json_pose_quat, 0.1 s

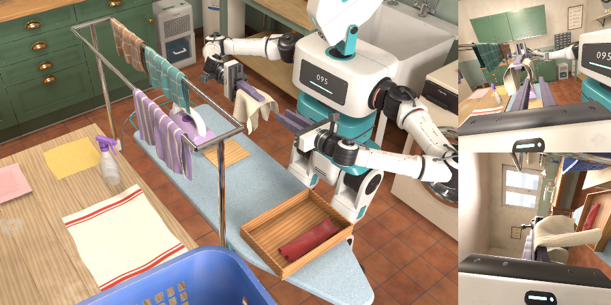R 407 -33 1252, 8 100 0, 0 0 -100, 2. L 368 39 1212, -9 -99 -10, -100 9 -2, 25. Base. Camera 1276 843 2102, -49 -58 -66, -76 65 -1
{"right": {"position": [0.407, -0.033, 1.252], "rotation": [0.707, -0.706, 0.030, -0.028], "gripper": 0.002}, "left": {"position": [0.368, 0.039, 1.212], "rotation": [0.491, 0.495, -0.550, 0.459], "gripper": 0.025}, "base": [0.000, 0.000, 0.000]}

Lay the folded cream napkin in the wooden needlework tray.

{"right": {"position": [0.408, -0.033, 1.252], "gripper": 0.003}, "left": {"position": [0.366, 0.017, 1.209], "rotation": [0.500, 0.494, -0.542, 0.461], "gripper": 0.022}}
